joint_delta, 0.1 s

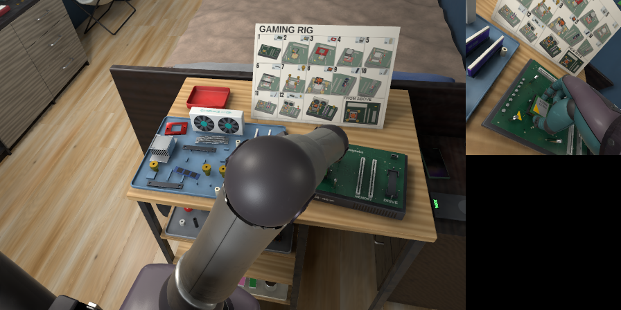R joints 67 24 47 111 -4 18 -24, 510 -159 64, 0 0 -100, 100 -1 0, 21, tips 15 22 124, 15 72 125, 6 44 63, -10 42 56, -22 42 51. Torso joints 561. Base. Camera -109 -193 774, 62 28 -73, 33 -94 -8

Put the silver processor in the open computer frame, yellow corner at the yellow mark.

R496504496502497494501485t501512497i502488497m500500500r500500500l501499500 B500500500
